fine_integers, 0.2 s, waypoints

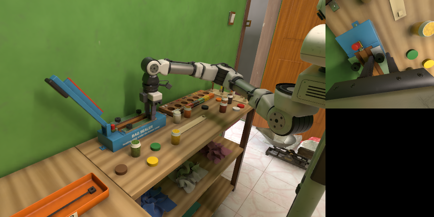R 729 184 84, 1 -1 -100, -98 18 -1, 34. Base. Camera 149 743 495, 61 -67 -42, -73 -68 4
72890,18377,8428,-20044,24167,-242,3414,0,0,0

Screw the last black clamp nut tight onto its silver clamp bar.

72895,18389,8508,-25335,18634,-149,3414,-2,-5,0
